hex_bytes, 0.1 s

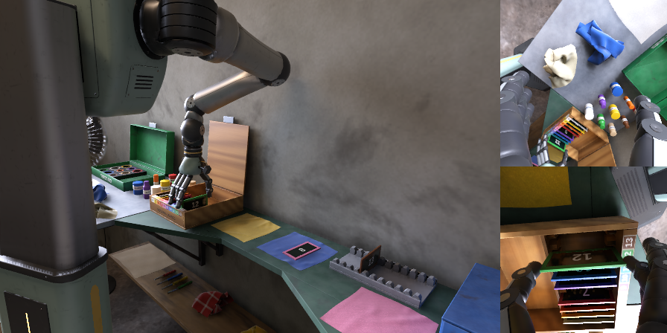R -184 369 1039, 0 100 1, -71 1 -70, 103, tips 0 -63 145, 23 79 145, 0 58 147, -23 78 145. L -601 151 1178, 0 100 -1, 8 1 100, 126, tips 0 76 145, 23 -74 147, 0 -74 147, -23 -74 147. Base. Camera 454, 1 24 97, 100 -2 0

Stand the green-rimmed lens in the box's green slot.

7FD7FB8188008008004D0800800800800800800800800800800800800800800800800800800000800800800800800800800800800800800800800800800
